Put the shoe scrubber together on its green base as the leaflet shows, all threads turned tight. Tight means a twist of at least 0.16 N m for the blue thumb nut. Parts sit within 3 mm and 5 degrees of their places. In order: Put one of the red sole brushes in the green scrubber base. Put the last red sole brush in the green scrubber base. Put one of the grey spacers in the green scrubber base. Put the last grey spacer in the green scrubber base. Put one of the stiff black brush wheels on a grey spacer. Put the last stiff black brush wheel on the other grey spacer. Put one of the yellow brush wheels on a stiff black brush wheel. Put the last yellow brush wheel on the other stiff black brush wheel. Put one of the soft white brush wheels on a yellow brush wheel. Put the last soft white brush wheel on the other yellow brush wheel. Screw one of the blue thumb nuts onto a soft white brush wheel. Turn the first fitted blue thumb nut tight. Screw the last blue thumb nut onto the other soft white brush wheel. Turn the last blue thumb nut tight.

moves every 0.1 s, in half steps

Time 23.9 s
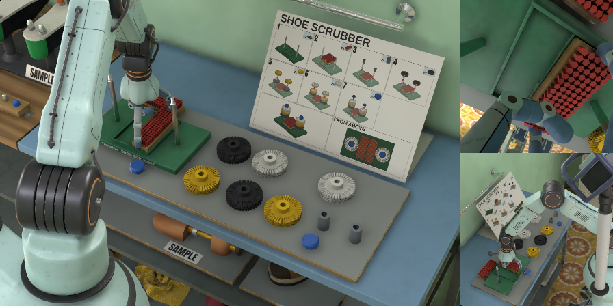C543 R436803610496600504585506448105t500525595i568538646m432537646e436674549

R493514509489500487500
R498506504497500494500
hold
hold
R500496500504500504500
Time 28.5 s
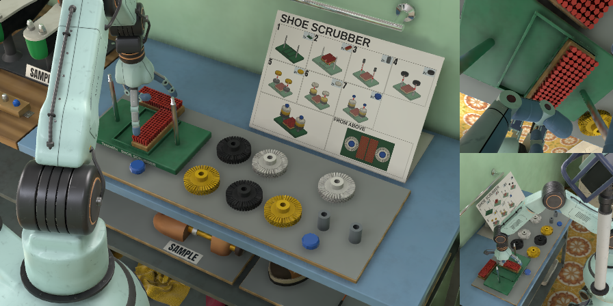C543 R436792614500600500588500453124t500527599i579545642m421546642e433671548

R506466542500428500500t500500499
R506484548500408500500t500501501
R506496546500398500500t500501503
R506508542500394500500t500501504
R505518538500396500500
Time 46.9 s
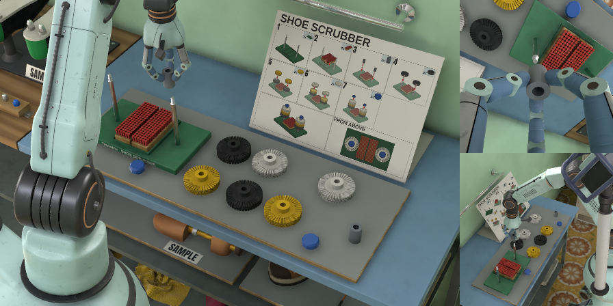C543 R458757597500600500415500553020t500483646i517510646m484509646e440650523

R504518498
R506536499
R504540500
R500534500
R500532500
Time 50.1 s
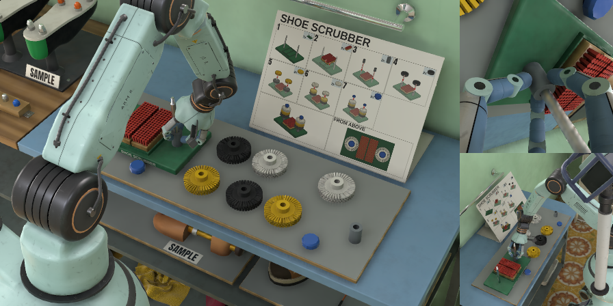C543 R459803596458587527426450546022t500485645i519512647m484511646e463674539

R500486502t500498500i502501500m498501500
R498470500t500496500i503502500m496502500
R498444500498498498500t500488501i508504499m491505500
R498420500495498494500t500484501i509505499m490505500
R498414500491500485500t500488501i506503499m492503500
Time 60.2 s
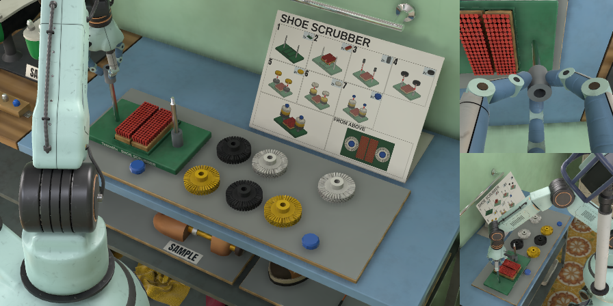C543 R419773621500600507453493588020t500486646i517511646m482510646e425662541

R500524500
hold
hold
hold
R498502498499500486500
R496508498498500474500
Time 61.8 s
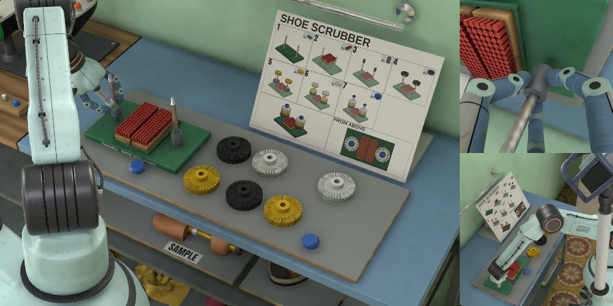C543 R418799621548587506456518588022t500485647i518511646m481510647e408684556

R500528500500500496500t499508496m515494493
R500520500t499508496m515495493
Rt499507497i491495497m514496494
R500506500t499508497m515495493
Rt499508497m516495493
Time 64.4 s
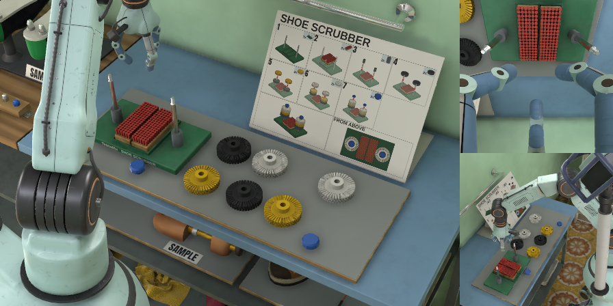C543 R445757611499600500451500587049t500467647i528516646m472516647e436655532

R597526465500502498500
R597532465
R595536466
R595542466
R590546468
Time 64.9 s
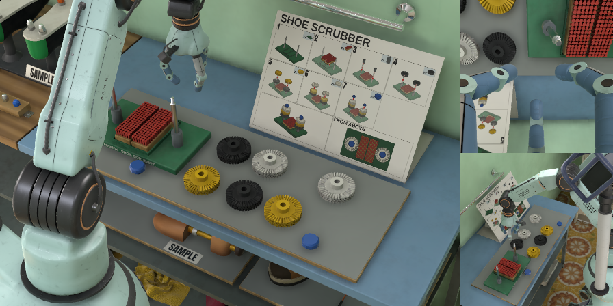C543 R472767601499600500452500587049t500467647i528516646m472516647e447657530

R584556471500502498500
R578566471
R564578476
R549588484
R527592492
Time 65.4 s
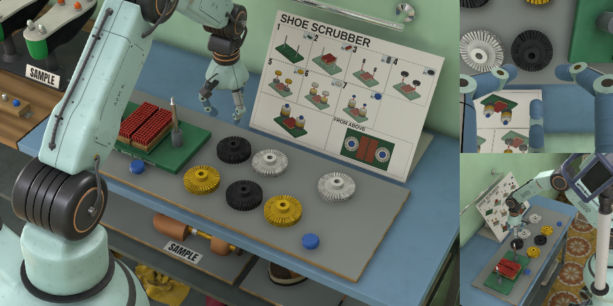C543 R491786594499600500452500588049t500467647i528516646m472516647e459667535

R510584499
R502562500
R500538500
R500518500
hold
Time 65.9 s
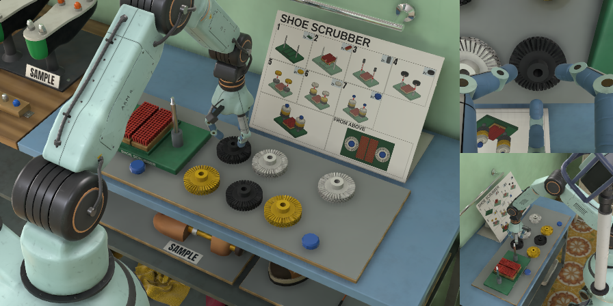C543 R492801594500600500452500588049t500467647i528516646m472516647e463675540

hold
hold
R498512500t500505500i496498500m505497500
R496526500
R496530500t500505500i496498500m505497500
R498526500t500505500i496498500m505497500
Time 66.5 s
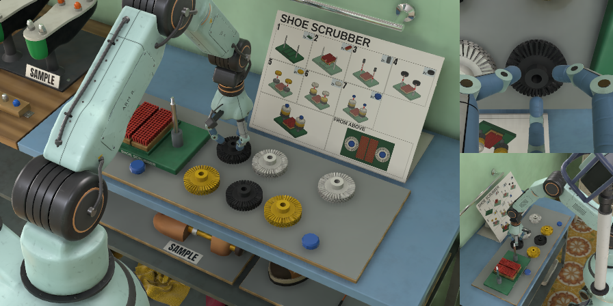C543 R492805594500600500452500588041t500471647i525514646m475514647e463678542

R500518500t500505500i496498500m505497500
R500512500t500505500i496498500m505497500
R500506500t500505500i496498500m505497500
Rt500505500i496498500m505497500
Rt500505500i496498500m501499500
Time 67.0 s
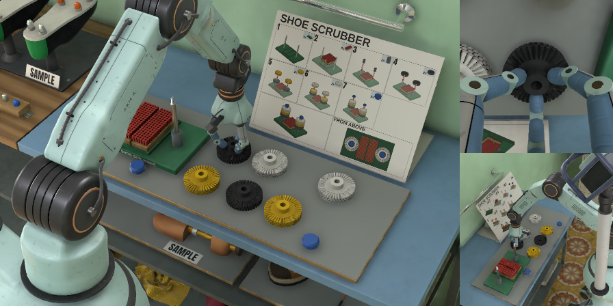C543 R492809594500600500452500588028t500478647i520512646m482511647e464680543

Rt500499500i496498500
Rt500502499i499500500m503498499
R500502500t500507497i494496497m510494496
Rt500512495i490494494m515492493
Ri489493494
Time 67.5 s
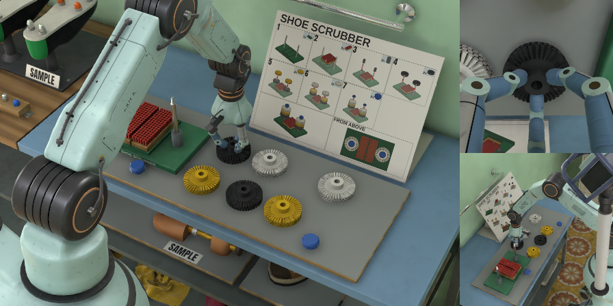C543 R492809594500600500452500588024t500480647i518510646m483510647e464680542

R500492500t500510496m512492494
R500480500
R500456500
R500430498
R496408500
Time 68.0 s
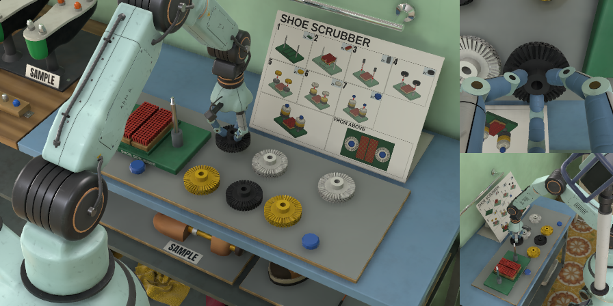C543 R492796594500600500452500588023t500480647i518510646m484510647e462674539

R492396501
R486394499t500511495i487493494m513491493
R478392500t500512495i486492493m515490492
R462402503t500514494i484491492m517489491
R444412507
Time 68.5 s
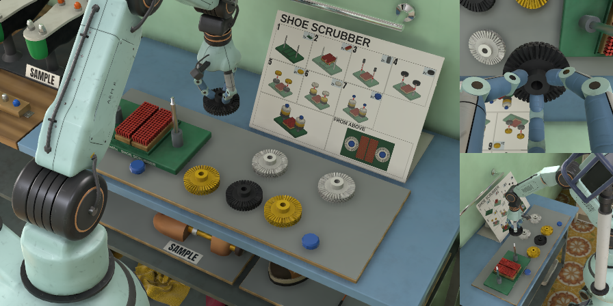C543 R485768594500600500452500588023t500481646i518510646m484510647e453658529

R424428509
R409454510t500513494
R405480510
R413502510
R434518508
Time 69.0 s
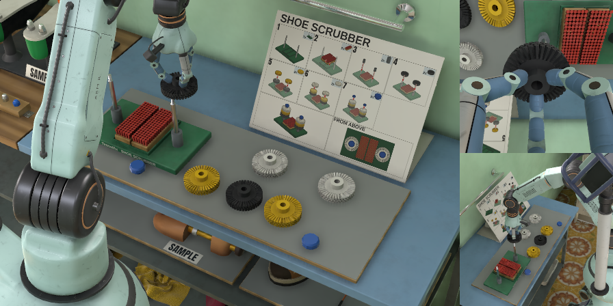C543 R461760597501600500452500588023t500481646i518510646m484510647e442651524

R462524503t500509496i489494495m511492494
R486520501
R498510500500500502500
Rm512492494
hold
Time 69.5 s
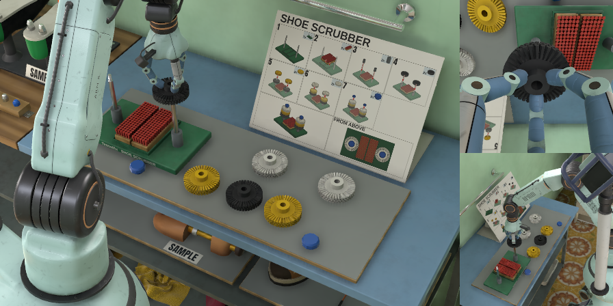C543 R458764597500600500452500588023t500480646i518510646m484510647e441652526

hold
R500512502
R502524502
R502528502
R500528500
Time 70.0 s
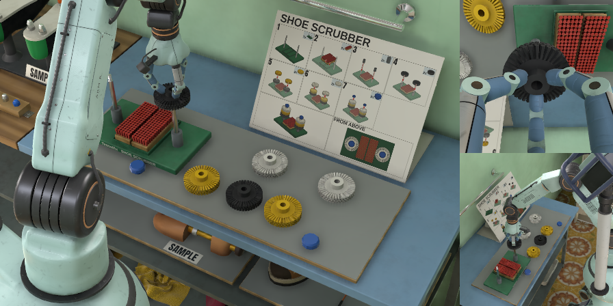C543 R458769598500600500452500588023t500480646i518510646m483510647e442653528

R500532500
R500534500
R500522500
R500506500
hold
Ri490493495
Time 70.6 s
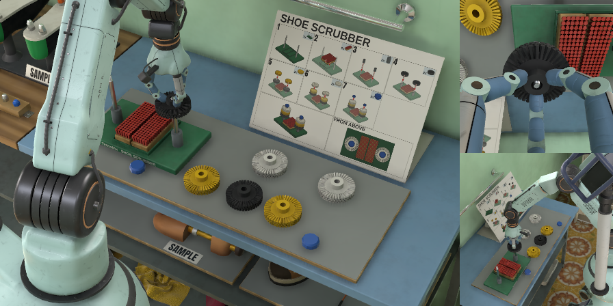C543 R458774597500600500452500588023t500480646i518510646m483510647e442656531

R500504500
R500532500
R500562500
R500574502
R500570502t500511496i488492494m513491493
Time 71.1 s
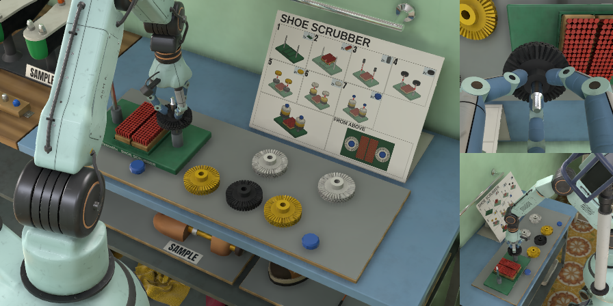C543 R458786598500600500452500588023t500480646i518510646m484510647e444661536

R500550500t500512495i486491493m515490492
R500526500t500510496i489493495m512492494
R500512498
hold
Ri488493494
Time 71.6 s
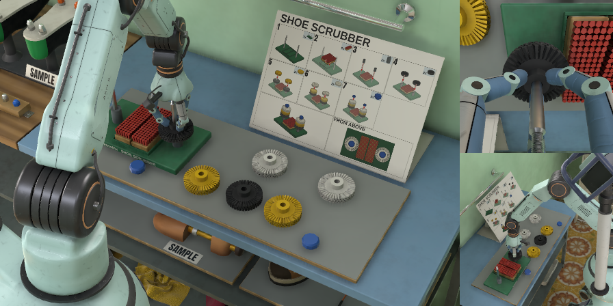C543 R458793597500600500452500588023t500480647i518510646m484510647e445665540

Rt500512495i486492493m514491493
Rt500510496i489494495m511493494
R500500500t500503499i496498499m504497499
R500498500t500499500i501500500m499500500
R500488500t500496500i503501500m497501500
R500474500t500495500i504502500m496502500
R500448500t500488499i511507499m488507499
R500428500t500490500i508505500m490506500
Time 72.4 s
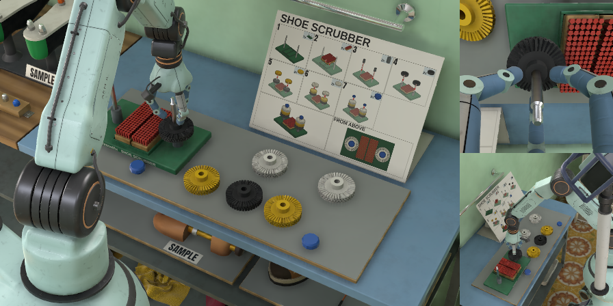C543 R458784598500600500452500588041t500471647i525514646m476514647e444662537

R498412498t500494500
R500404498m498501500
R505404494
R513418485
R528444472
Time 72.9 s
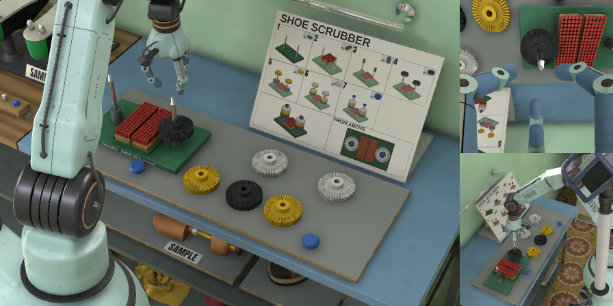C543 R460760595500600501452499588049t500468647i528516646m472516647e441651524

R542472456
R555502443
R561526435
R561542435
R559550437
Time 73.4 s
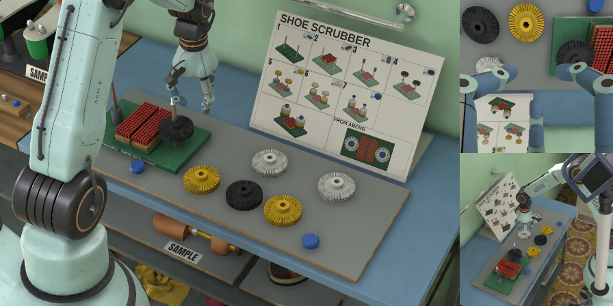C543 R474764580499600501452499588049t500468647i528516646m472516647e446647516

R559554437
R557558439
R555562443
R551564445
R548570448
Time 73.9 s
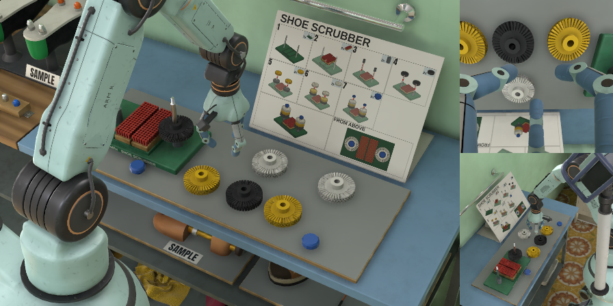C543 R491782562499600500452499588049t500468647i528516646m472516647e456651517

R544574454500502498500
R533574465
R524572474
R513554487
R506532495
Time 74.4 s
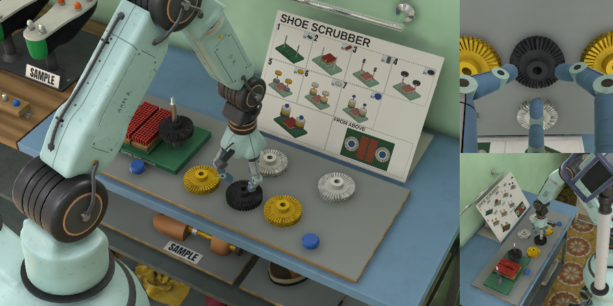C543 R498800555499600500453499588049t500468647i528516646m472516647e467661522

R500514498
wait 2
R500500500
R500502502t500506500i496498500m505497500
R498514502
R498524502t500506500i496498500m505497500
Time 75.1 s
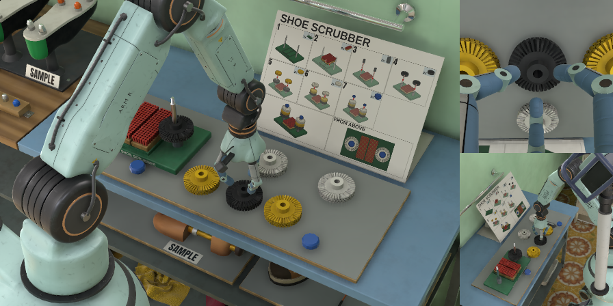C543 R498802555500600500453499588042t500472647i526515646m475514647e468663523

R498528502t500506500i496498500m505497500
R500526502t500505500i496498500m505497500
R500520500t500505500i496498500m505497500
R500512500t500505500i496498500m505497500
Rt500505500i496498500m505497500
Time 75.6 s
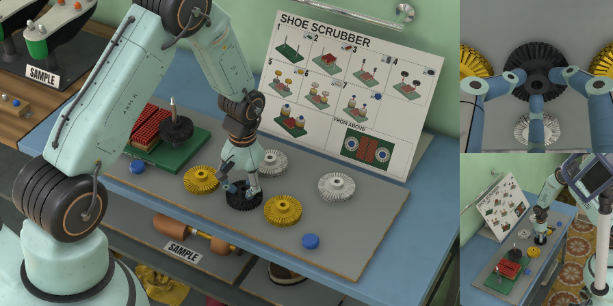C543 R498808555500600500453499588028t500479647i521512646m482511647e471667526

Rt500500499i496498500m501499499
Rt500500499i496498500
Rt500506497i495497497m508496496
Rt500512496i490494495m514492494
Rt500514495i487492493m517491492
R500498500t500510496i489494495m513492494
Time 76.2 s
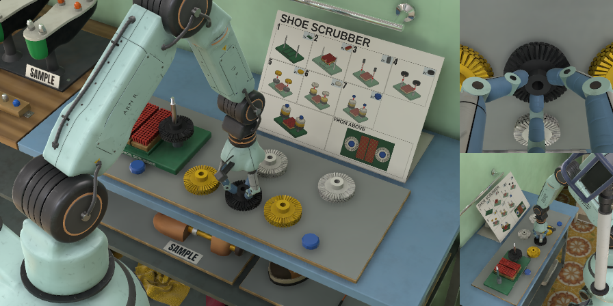C543 R497809555500600500453499588023t500482646i519511646m484510646e471667526

R498488500
R496470502m512492494
R491444507
R483422514
R470410525
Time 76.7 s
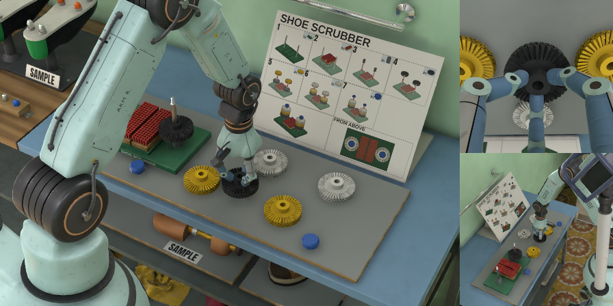C543 R495797557500600501453499588023t500482646i519511646m484510647e465659522

R459410534t500511495i487492493m514491493
R449416543t500512495i485491492m515491492
R442426549t500513494i484490491m517490491
R435434556
R431438560
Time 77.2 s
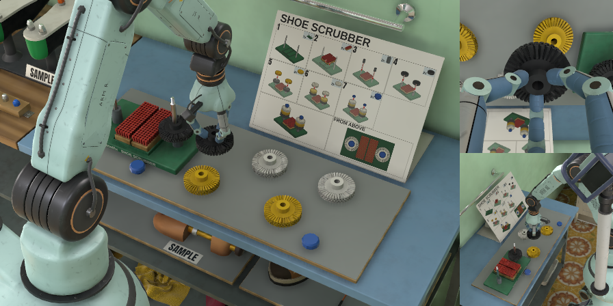C543 R481775569501600500453500588023t500482646i519510646m484509646e450648516

R427446561m516490491
R425450563
R425456563
R425460565
R423462567500498502500
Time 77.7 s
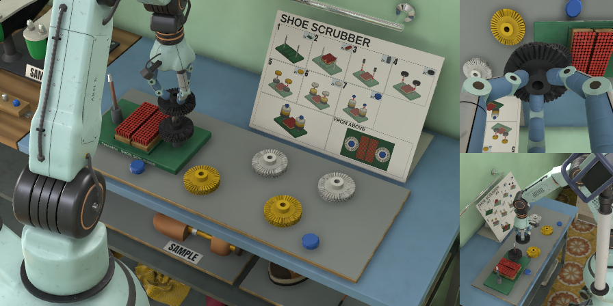C543 R460761587501600500453500588023t500482646i519510646m484509646e440647518

R423464567
R421468567500500502500
R420470567
R420476569
R420484569
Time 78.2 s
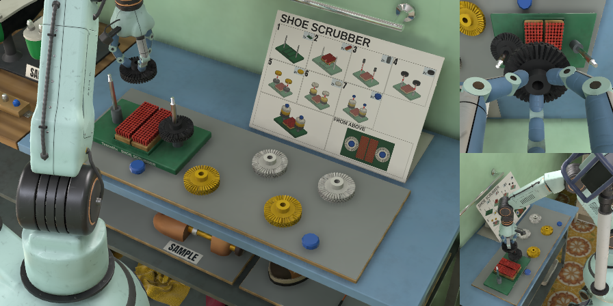C543 R438752605501600500453501588023t500482646i519510646m484509646e433651527

R420498567
R423516565
R440540553
R459554538
R480550520
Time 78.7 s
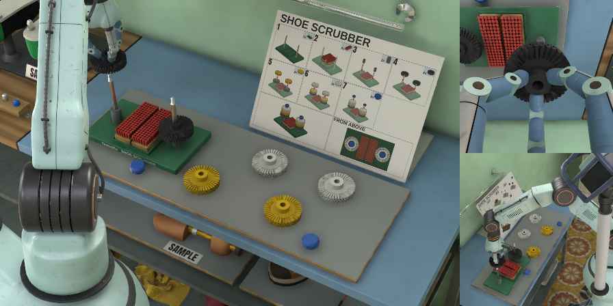C543 R420759621500600499453501588023t500482646i519510646m484509646e425661540

R492534505
R498518500t500511495i485493492m513491493
Rt500509496i488494494m511493495
R502500500
hold
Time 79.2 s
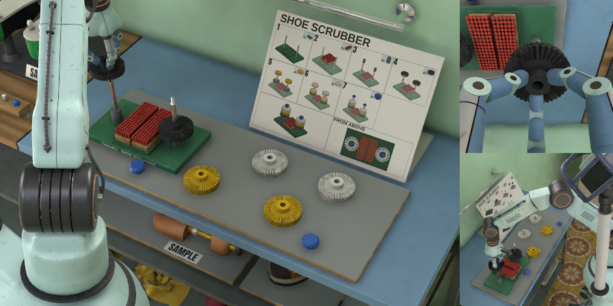C543 R419764621500600500453500588023t500482646i518511646m484509647e425663542

hold
hold
R500512500504500496500
R502524500507500491500
R502528500
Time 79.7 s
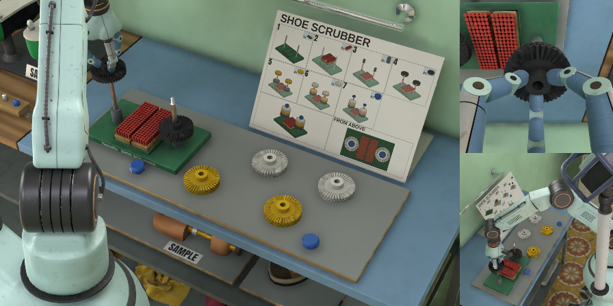C543 R419767622503600503453499588023t500482646i518511646m483509647e424663542

R500528500502500498500
R500532500
R500534500
R500522500
hold
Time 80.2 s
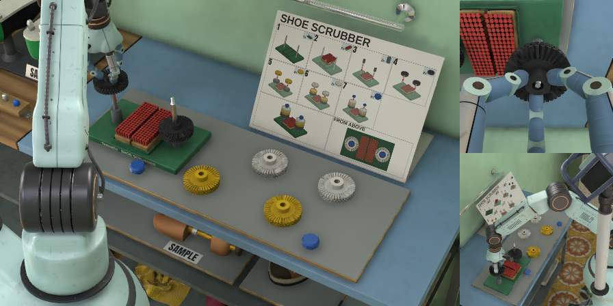C543 R419775621504600503453499588023t500482646i518511646m483509647e424666545

hold
R500532500
R500564502
R500578502
R500572500t500510496i488492494m513492493
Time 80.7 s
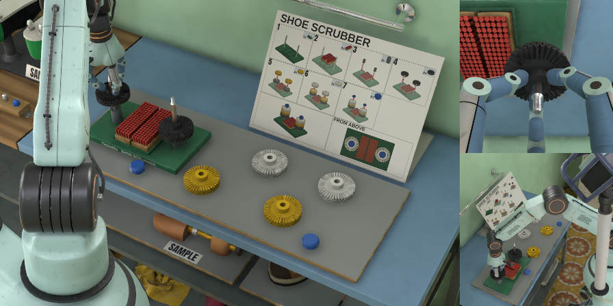C543 R419786622504600503453499588023t500481646i519511646m484509647e424671549

R500552500t500509496i488493494m512493494
R500526500
R500510500
hold
Rt500511496i486493494m513492493
Rt500512495i485492492m515491492
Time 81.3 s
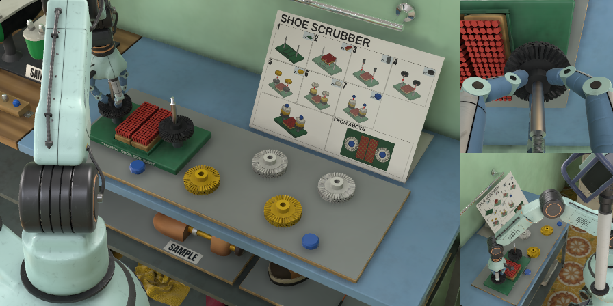C543 R419793621504600503452499588023t500482646i518510646m484509647e424675551

Rt500510496i488493494m512493494
Rt500503498i496498498m504498498
R500498502t500499500i501500500m499501500
R500486500t500496500i503501500m497502500
R500470500t500495500i504502500m496502500
R500442500t500487500i511507500m488506500
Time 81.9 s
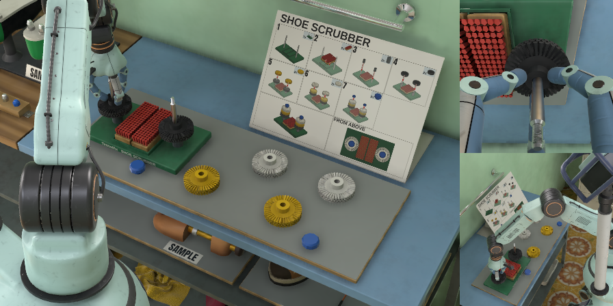C543 R419790622504600504453499588029t500478646i521512646m481511647e424673550

R500420498t500489500i508505500m490506499
R500402498t500493500i504503500
R504396496m498502500
R513396489498500500500
R522402478
